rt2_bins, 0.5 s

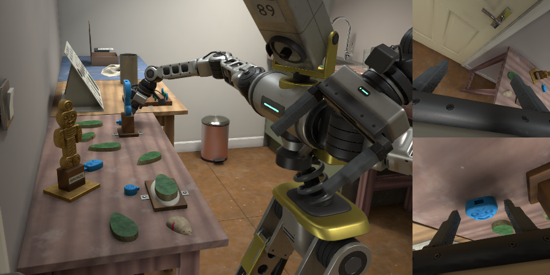R 353 -742 27, 47 -15 -87, 30 95 0, 77. L 278 411 316, 72 -14 -68, 14 -93 34, 110. Base. Camera 569 849 514, -31 -89 -33, -95 31 4

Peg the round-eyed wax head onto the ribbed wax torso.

0 130 128 122 128 128 130 76 128 128 128 128 128 128 0 128 128 128
